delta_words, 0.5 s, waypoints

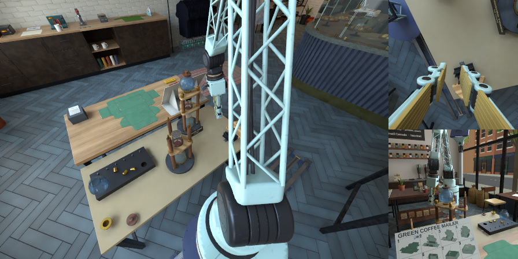R 155 621 689, 18 98 -10, -11 13 99, 30. Base. Camera 1661, 0 75 66, 100 0 0

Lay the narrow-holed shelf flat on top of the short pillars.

R right 97 down 60 away 121 tipnear 3 cw 28 tipright 20 B500500500
